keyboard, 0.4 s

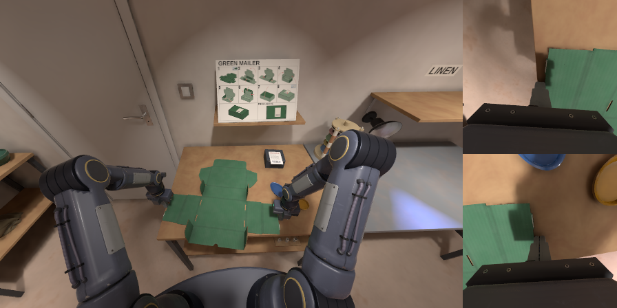R 245 750 349, -2 100 -1, 99 2 -12, 0. L -346 751 418, 2 100 -1, 99 -2 -12, 0. Base. Camera 767, 0 68 74, 100 0 0

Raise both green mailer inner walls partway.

R> a15 r17 w1 i1 j13 z5 L> d14 r18 s2 k2 l13
